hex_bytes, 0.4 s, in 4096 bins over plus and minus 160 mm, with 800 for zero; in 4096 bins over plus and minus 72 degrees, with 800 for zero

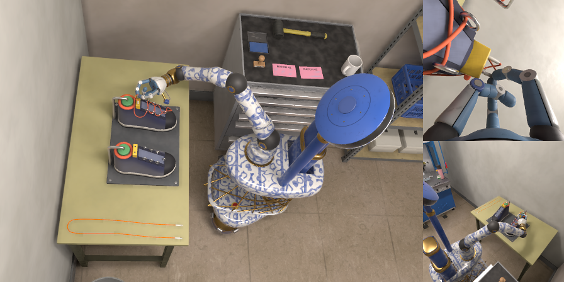R -52 1738 1059, -78 -4 -62, 3 -100 3, 13, tips 0 28 100, 8 2 135, -8 2 135. Base. Camera 1962, 15 89 44, 99 -17 0

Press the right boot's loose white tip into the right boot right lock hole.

80676D7F7800800800FFF800800800800800800800800800800800800
